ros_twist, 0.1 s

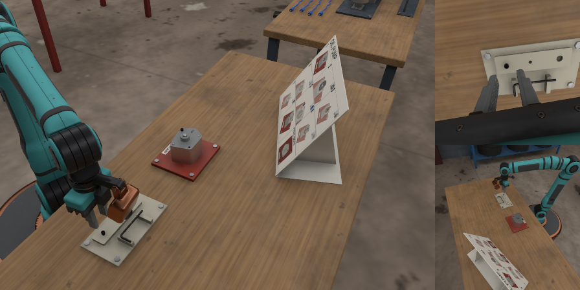R 495 -120 82, 0 1 -100, -24 97 1, 30. Camera 1056 -419 815, -44 61 -66, 81 59 1

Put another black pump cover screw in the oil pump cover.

twist: {linear: {x: 0.000, y: 0.000, z: 0.000}, angular: {x: 0.01, y: -0.01, z: 0.04}}
gripper: {position: 0.030}
